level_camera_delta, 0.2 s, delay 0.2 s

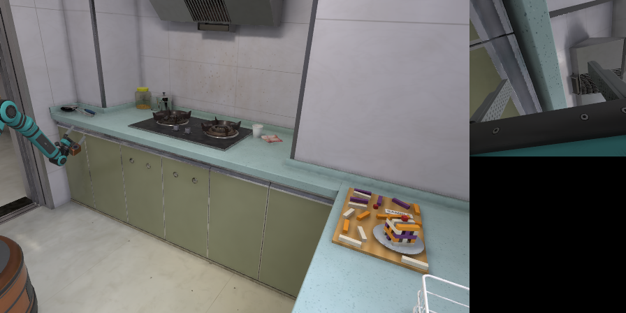R -1070 718 1952, 36 -61 70, -28 -79 -55, 110. Base. Camera 1030, 2 39 92, 100 -6 0

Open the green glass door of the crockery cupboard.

R507493507 B500500500
